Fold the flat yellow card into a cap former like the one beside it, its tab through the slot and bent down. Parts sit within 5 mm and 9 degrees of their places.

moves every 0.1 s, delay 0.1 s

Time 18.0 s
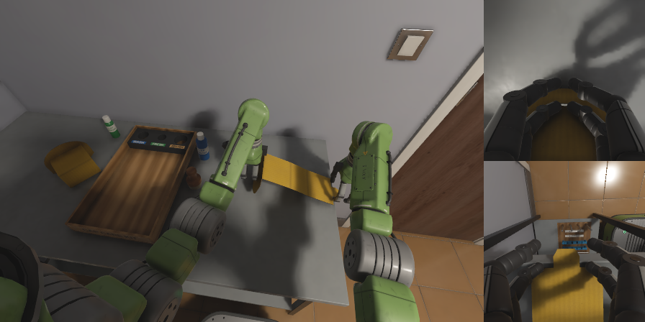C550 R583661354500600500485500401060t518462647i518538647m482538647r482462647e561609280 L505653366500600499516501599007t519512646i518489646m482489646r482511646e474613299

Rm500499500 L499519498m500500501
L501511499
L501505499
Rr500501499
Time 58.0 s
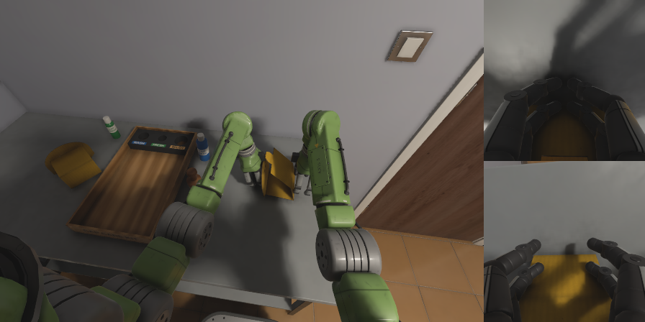C550 R549655358500600500481500402060t518462647i518538647m482538647r482462647e548610283 L514660365530595494519500598007t518511647i518489647m482489647r482511646e468610296

R500499499 L500499499500500501500
R505498498 L502500499501500505500r500500501
R510496497r500500499 L503501498502500509500
R514494497 L504501498502500511500
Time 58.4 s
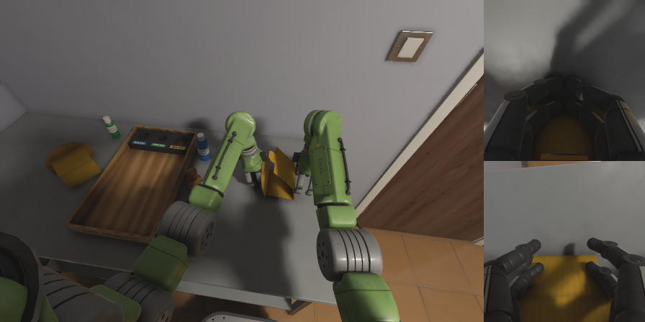C550 R551654358500600500481500402060t518462647i518538647m482538647r482462647e549610283 L514661365526597495519500598007t518511647i518489647m482489647r482512647e469610296

R515491496 L505501498502500512500r500499500
R514488496 L504502498502500512500
R512486496r500500501 L503502498502500510500r500500499
R509483497 L502501498502500507500
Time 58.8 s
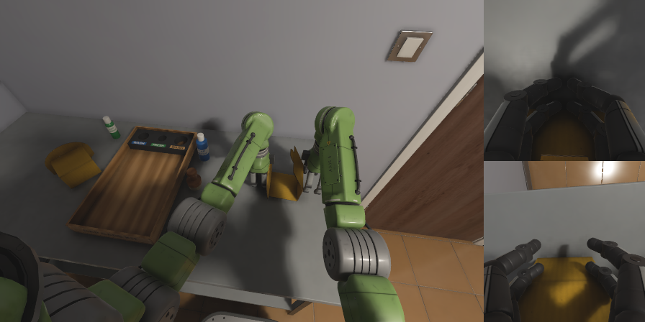C550 R557650357500600500481500402060t518462647i518538647m482538647r482462646e551608282 L515662364509600498519501598006t518511647i518489647m482489647r482511647e474608297

R506483498 L500501499501500504500t500501500
R501486499500500499500 L500500499
R498491500500500498500
L499500499
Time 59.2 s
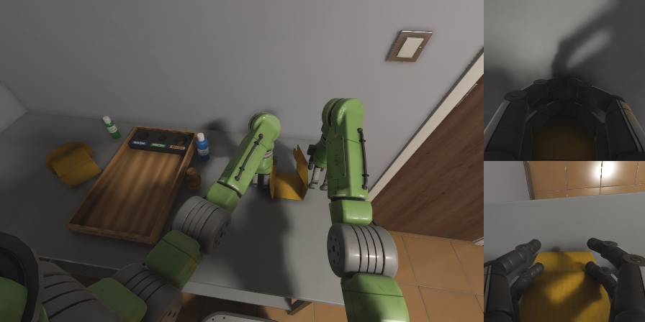C550 R559644356501600500481500402060t518462647i518538647m482538647r482462647e552604282 L516662364503600499519500598007t518511647i518489647m482489647r482511646e477607297

R499498499
hold
hold
R494498501 L498499500500500499500
R489496502 L497498501500500498500
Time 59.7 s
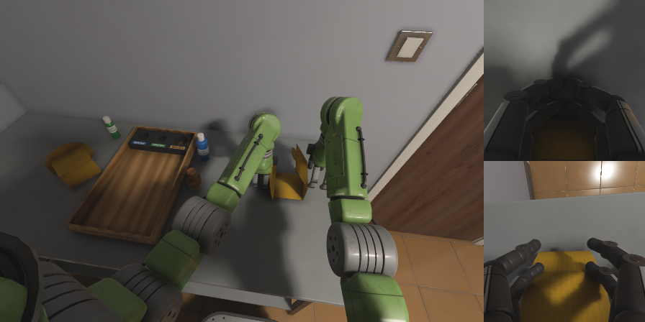C550 R559644356502600500481500402060t518462647i518538647m482538647r482462647e552603282 L516662364503600499519500598007t518511647i518489647m482489647r482511646e477607297

R485495503500500498500 L497498501500500497500
R482495503499500497500 L498498499499500495500
R480495502499500497500 L498498499499500493500
R479494502500500497500 L497498500499500492500
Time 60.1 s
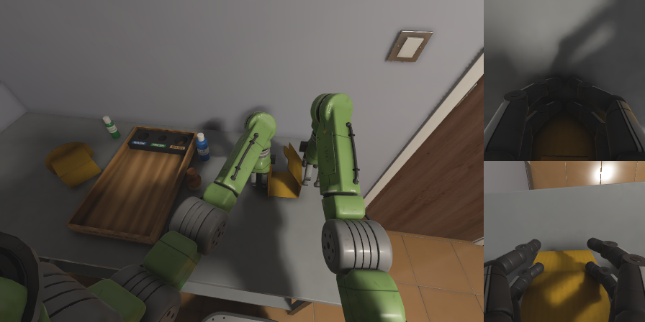C550 R553642358504600499481500402060t518462647i518538647m482538647r482462647e549601284 L515662365508600498519500598007t518511647i518489647m482489647r482511646e475607297

R479489503500500496500 L497498499498500491500
R479487503499500496500 L497498499498500491500
R486495501e492489504 L496498500498500492500e495502501
R494506500 L496498500499500492500
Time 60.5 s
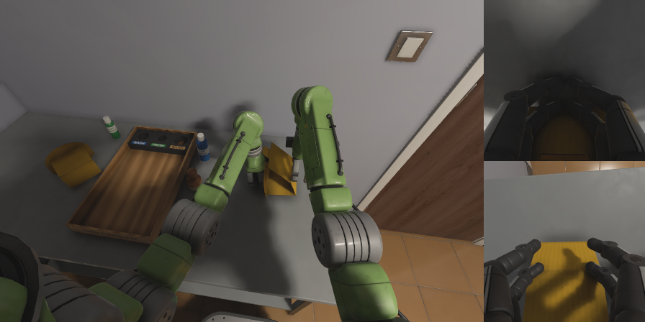C550 R544638359510600498481500402060t518462647i518538647m482538647r482462647e544597287 L514661365521598496519500598007t518511647i518489647m482489647r482511646e471609297

R499511499 L497498500499500492500
R501511498 L497499499499500493500
R502508498 L499499499499500495500
R501504499
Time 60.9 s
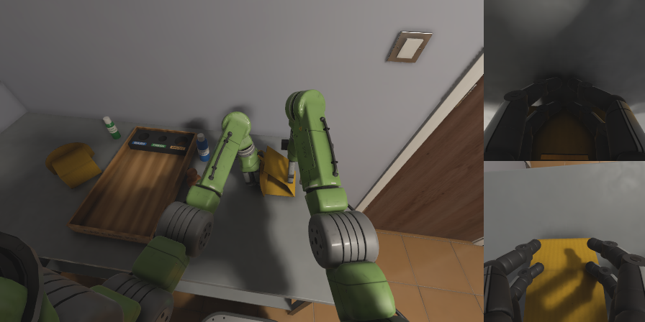C550 R543643360510599498481500402060t518462647i518538647m482538647r482462647e543599286 L513661365532594494519500598007t518511647i518489647m482489647r482511646e467611296

L500499499
R500500499
hold
hold
R500492499
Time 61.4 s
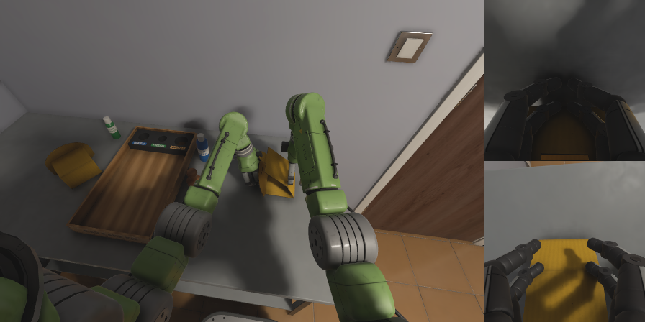C550 R543644360510599498481500402060t518462647i518538647m482538647r482462647e543600286 L513661365534594493519500598007t518511647i518489647m482489647r482512646e467611296

R500485499 Lr500499501
R501480499 L499499499500500499500
R502478498501500501500 L498499499500500497500
R503477498501500502500 L497499500499500496500
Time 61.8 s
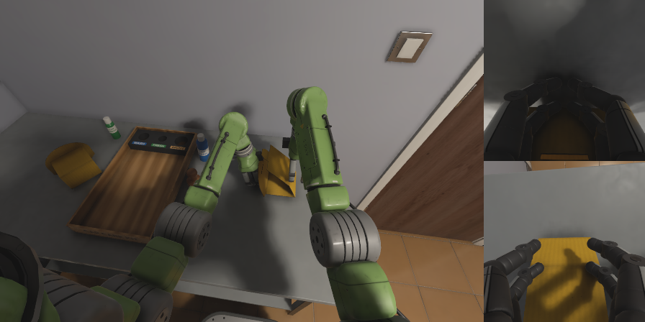C550 R543639360510599498481500402060t518462647i518538647m482538647r482462647e544597286 L513661365535594493519500598007t518511647i518489647m482489647r482511647e467611296

R504479498500500502500 L497498500499500495500r500500499
R505482498 L497499500499500495500
R504486498500500501500 L498499499499500495500
R502492498
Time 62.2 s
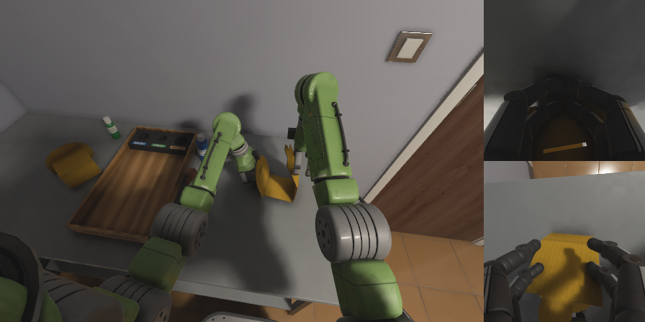C550 R545630359507600499481500402060t518462647i518538647m482538647r482462647e545591286 L512660365541591492519500598007t518511647i518489647m482489647r482511647e465612297

R501497499
Re500494501 Le500501502
hold
hold
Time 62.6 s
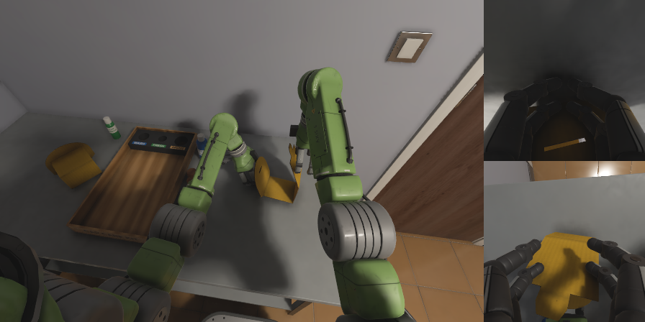C550 R546628359507600499481500402060t518462647i518538647m482538647r482462647e545588286 L512661365543590491519501598007t518511647i518489647m482489647r482511646e464612297

R503503498500500501500 L499500499
R507505497500500502500 L497500499
R513505494501500502500 L492501500501500502500
R520505491501500502500 L487501502501500504500
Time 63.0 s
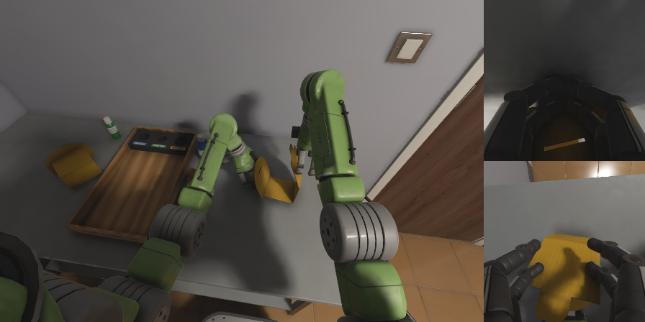C550 R547630359505600499481500402060t518462647i518538647m482538647r482462647e546589285 L511661365543590491519500598007t518511647i518489647m482489647r482511646e464613296

R525504489501500503500 L483501502501500506500
R528503489500500504500 L481501502501500507500
R528502491500500504500 L481500502501500507500
R526501492501500504500 L481500503501500506500
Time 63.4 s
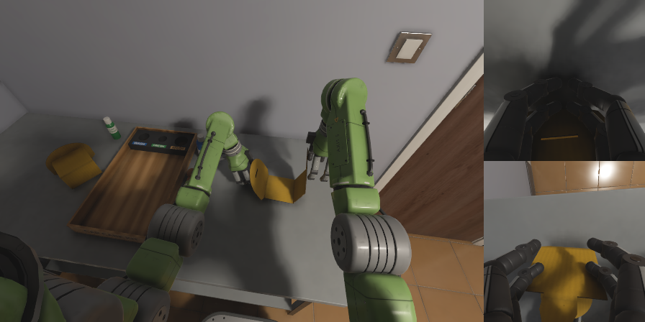C550 R557632355500600500481500402060t518462647i518538647m482538647r482462647e552592281 L504661367536593493519500598007t518511647i518489646m482489647r482511646e463612297

R520500494 L485500502501500504500
R514500496 L489499501
R506500497
hold
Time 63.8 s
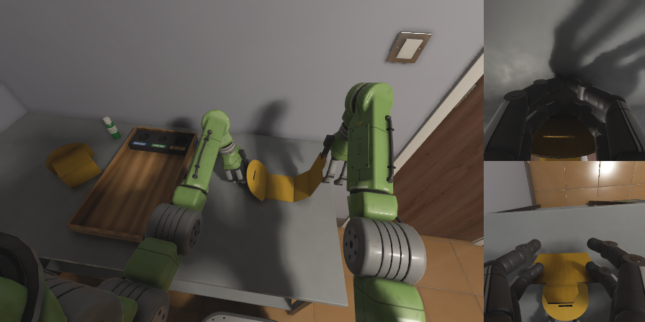C550 R566632353497600501481500402060t518462647i518538647m482538647r482462647e556593279 L497661368530595494519500598007t518511647i518489647m482489647r482511646e461612297

R499499499500500500500
hold
L500499498
R497498502500500499500 L501499495
R493497505500499498500 L503499493500499500500
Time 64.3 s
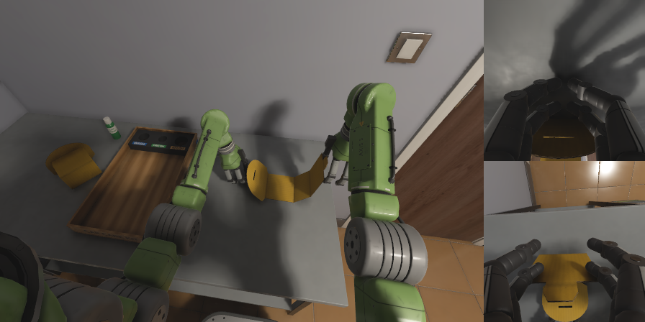C550 R567632353497600501481500402060t518462647i518538647m482538647r482462647e556592279 L497661368530595494519500598007t518511647i518489647m482489647r482511646e461612297

R485496506500499498500 L508499494
R477495505499500498500 L514500495
R470495504499500497500 L518500496500500499500
R464497505500500496500 L520499496500500498500
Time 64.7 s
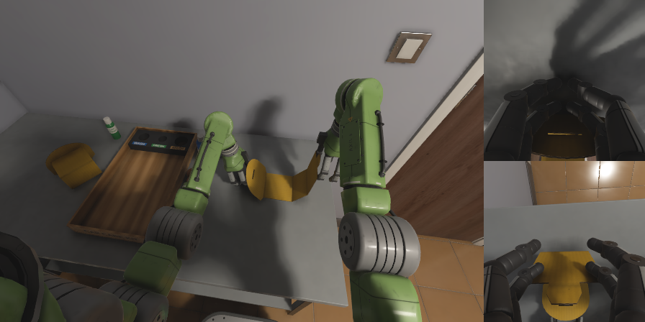C550 R561631355500600500482500402060t518462647i518538647m482538647r482462647e553591282 L501661366530595494518500598007t518511647i518489647m482489647r482511646e463612295

R463501505500500495500 L520499495499500497500
R466506505499500495500 L517499496
R472511504499500496500 L514499497500500498500
R479513503500500496500 L509499497
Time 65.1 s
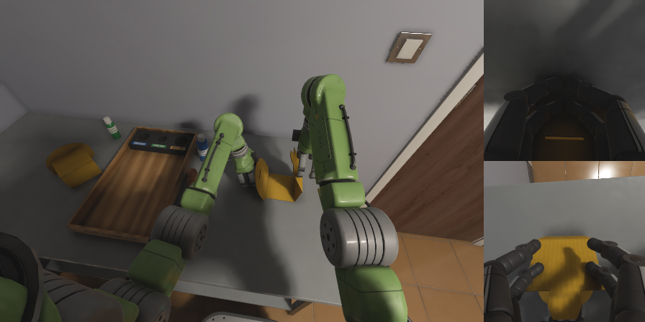C550 R546632358507600498482500402060t518462647i518538647m482538647r482462647e545591285 L510661364533594493518501598007t518511647i518489647m482489647r482511646e466612295

R489509501 L505499498
R497502499
hold
hold
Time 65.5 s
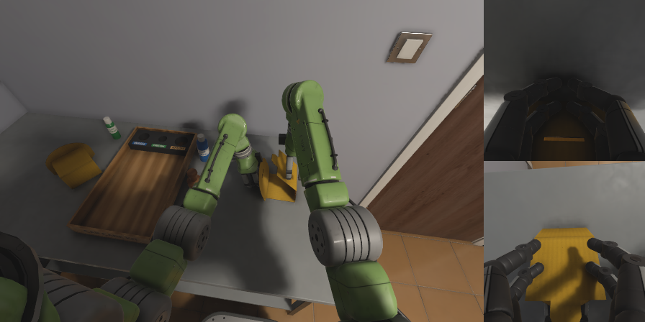C550 R540635359511599498482500402060t518462647i518538647m482538647r482462647e542593286 L512661364534594493518500598007t518511647i518489647m482489647r482511646e467612295

R500499499
hold
R498501499 L499499499
R495504500 L497499499
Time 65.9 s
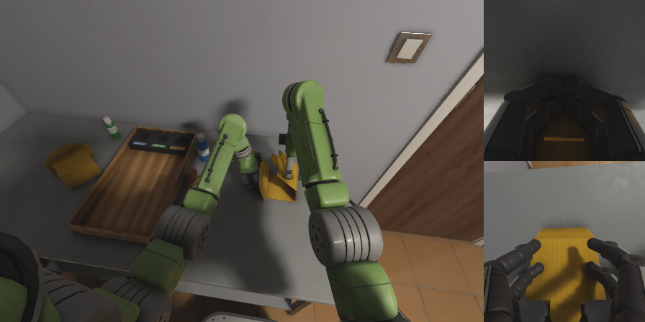C550 R540635359510599498482500402060t518462647i518538647m482538647r482462647e542593286 L512661364534594493518500598007t518511647i518489647m482489647r482511646e466612295

R493506500 L495500500
R492506500 L493500500
R494505500 L494499500
R497503499
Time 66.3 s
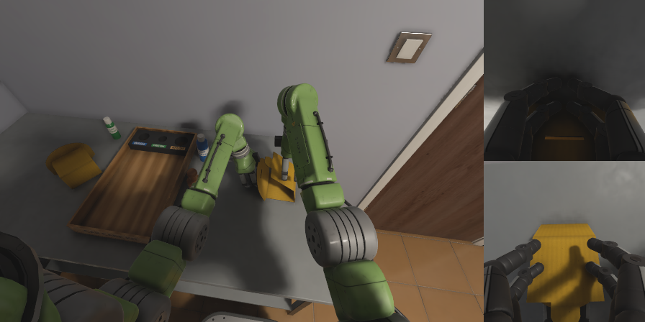C550 R537638360510599498482500402060t518462647i518538647m482538647r482462647e541595286 L510661364534594493518500598007t518511647i518489647m482489647r482511646e466612295

hold
R500499499
hold
R499501499 L497500499
R497503499 L492500500
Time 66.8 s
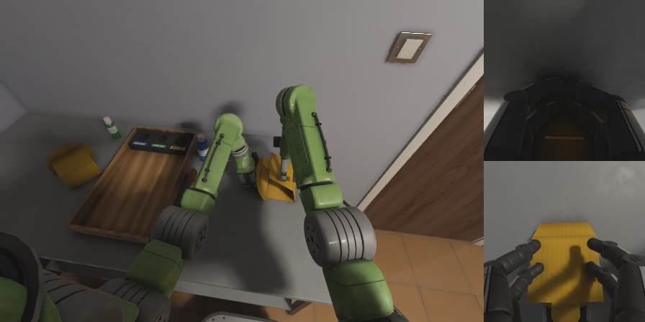C550 R537639360510599498482500402060t518462647i518538647m482538647r482462647e541595286 L510661364534594493518500598007t518511647i518489647m482489647r482511646e465612295

R496505499 L489499501
R496506500 L488499501
R497505500 L490500501
L495500500
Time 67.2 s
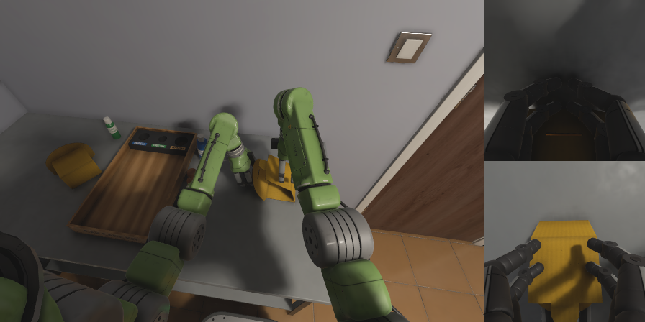C550 R535641360510599498482500402060t518462647i518538647m482538647r482462647e540597287 L506661365534594494518500598007t518511647i518489647m482489647r482511646e464612295

hold
hold
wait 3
R501500498
hold
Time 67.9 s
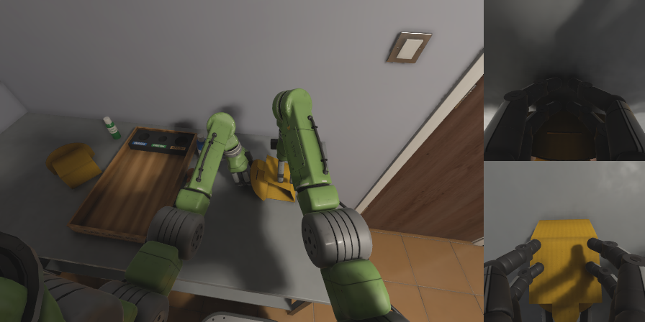C550 R535641360510599498482500402060t518462647i518538647m482538647r482462647e540597287 L504661365534594493518500598007t518511647i518489647m482489647r482511646e463613295

R501499499
hold
hold
hold
R510493497
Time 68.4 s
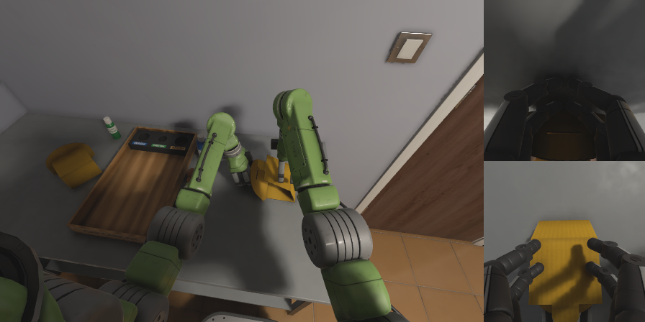C550 R535641360510599498482500402060t518462647i518538647m482538647r482462647e540597287 L504661365534594493518500598007t518511647i518489647m482489647r482511646e463613295

R520487496
R528486495500500502500
R533489493500500504500
R536493492501500504500
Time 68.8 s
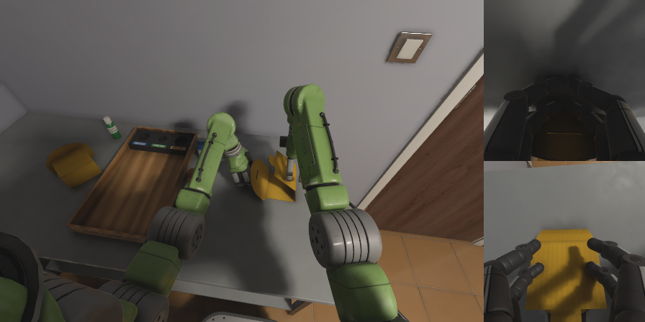C550 R543637359509600499482500402060t518462647i518538647m482538647r482462647e544595285 L504661365534594493518500598007t518511647i518489647m482489647r482511646e463613295

R538496492501500504500
R537498493501500504500
R534496493500500504500
R528484494500500503500
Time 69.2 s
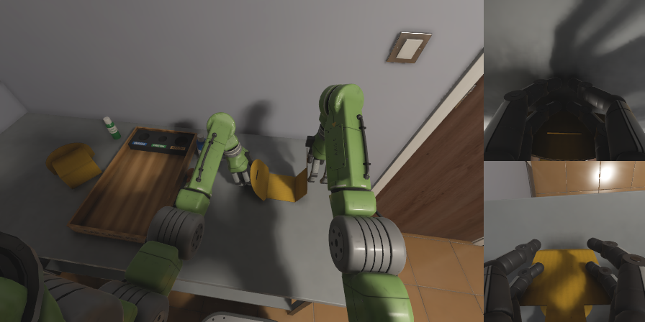C550 R559635356502600500482500402060t518462647i518538647m482538647r482462647e552595282 L504661365534594493518500598007t518511647i518489647m482489647r482511646e463612295

R519474495501500502500
R510480497
hold
R500499499499500500500
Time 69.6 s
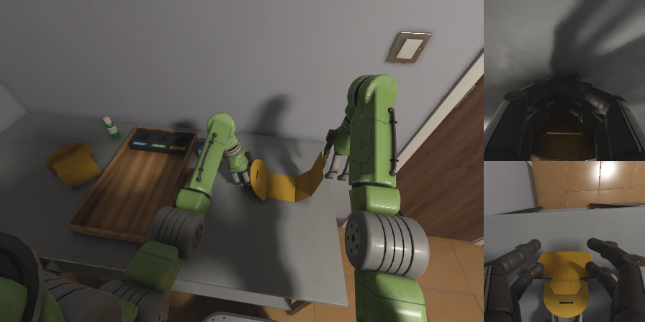C550 R568628354498600501482501402060t518462647i518538647m482538647r482462647e556590281 L504661365534594493518500598007t518511647i518489647m482489647r482511646e463613295

hold
hold
hold
hold
R498499499
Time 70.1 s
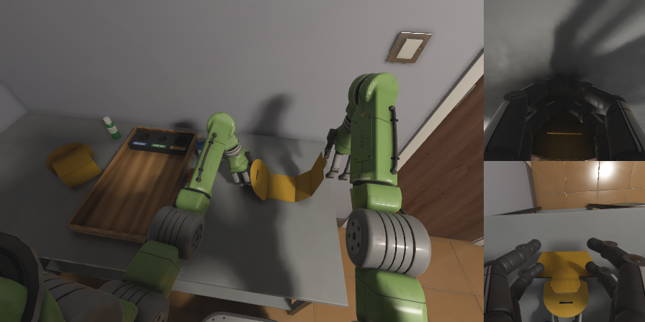C550 R568628354498600500482500402060t518462647i518538647m482538647r482462647e556589282 L504661365534594493518500598007t518512647i518489647m482489647r482511646e463612295

hold
hold
hold
R495497500500500499500
R488495501500500498500
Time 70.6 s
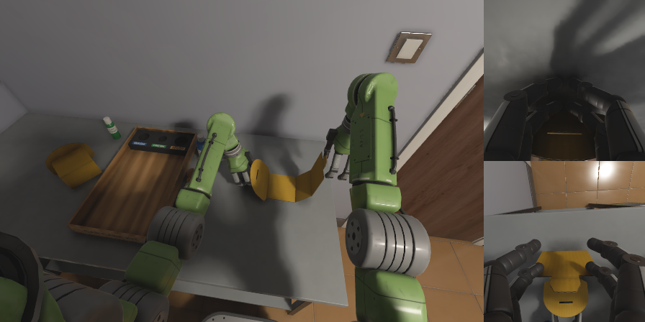C550 R567628354498600500482500402060t518462647i518538647m482538647r482462647e556589282 L504661365534594493518500598007t518511647i518489647m482489647r482511646e463612295

R479493503500500498500 L500499499
R471493504500500498500 L502499499i500501500
R464495505500500497500 L504500498
R460498506499500496500 L505500498i500501500
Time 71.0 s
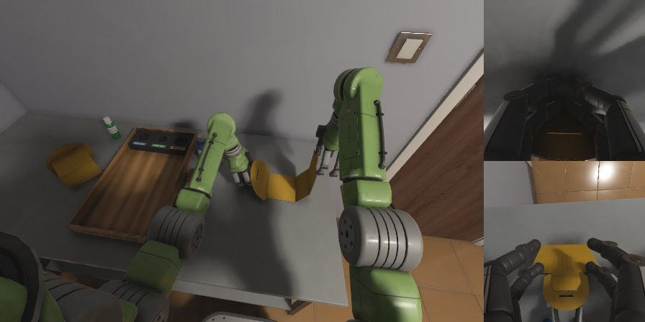C550 R559625356501600500482500402060t518462647i518538647m482538647r482462647e552587283 L505661365534594493518500598007t518512647i518489647m482489647r482511646e463612295

R458504506499500495500 L506499498i500499500
R461510506499500496500 L506499498i500499500
R468514505500500497500 L505499498
R476515503500500498500
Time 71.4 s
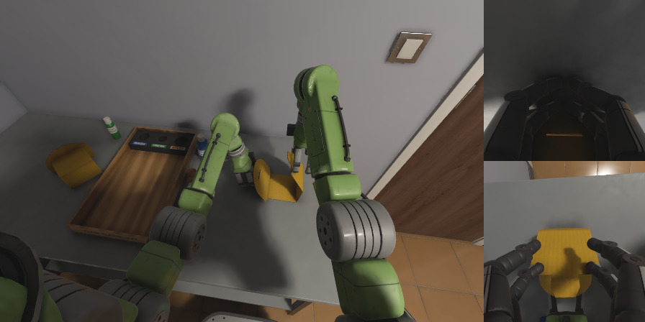C550 R542627359508600498482499402060t518462647i518538647m482538647r482462647e543588286 L507661365534594493518500598007t518511647i518489647m482489647r482511646e465612295

R487510501 L502499499
R496503499
hold
hold
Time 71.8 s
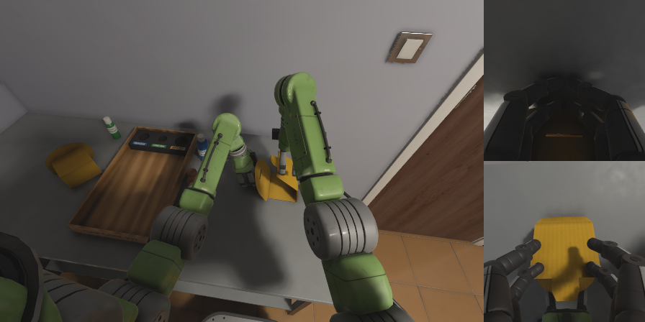C550 R535632360510599498482500402060t518462647i518538647m482538647r482462647e540591288 L508661365534594493518500598007t518511647i518489647m482489647r482511646e465612295

hold
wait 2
R501499499
hold
hold
